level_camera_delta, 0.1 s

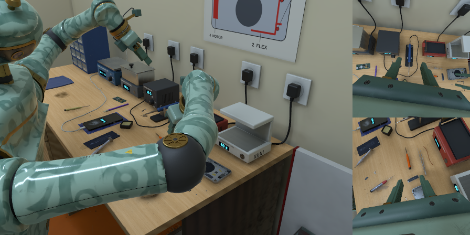R -2 432 757, -27 83 49, 88 0 48, 44. L -119 282 1010, 51 82 27, 46 0 -89, 51. Base. Camera 529, -1 46 89, 100 2 0

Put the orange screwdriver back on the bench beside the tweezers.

R526481458500500501502 L500500500500500500500 B500500500
